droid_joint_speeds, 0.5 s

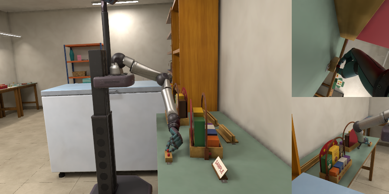R joints -1 115 -54 65 -39 25 77, 400 -455 37, -61 -65 -45, 73 -68 0, 1, tips 15 36 124, 16 59 125, 6 44 68, -10 40 61, -21 40 55. Torso joints 893. Base. Camera 386 -1546 523, -9 98 -17, 100 8 -5

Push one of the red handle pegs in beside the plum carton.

[-0.05, -0.10, 0.00, 0.15, -0.01, -0.07, -0.03, 1.00, 0.000, 0.000, 0.000, 0.000, 0.000, 0.000, 0.000, 0.000, -0.005, 0.000, 0.001, -0.002, 0.000, 0.001, -0.002, 0.000, 0.000, 0.000, 0.000]
